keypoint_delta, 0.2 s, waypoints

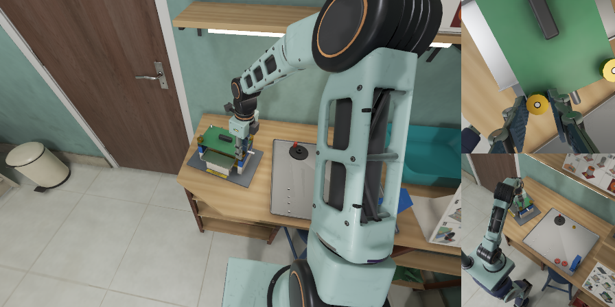R 45 581 495, 0 100 0, 56 0 83, 29. Base. Camera 737, 0 77 64, 100 0 0

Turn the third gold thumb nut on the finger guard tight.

R499500500502500516498500484 B500500500
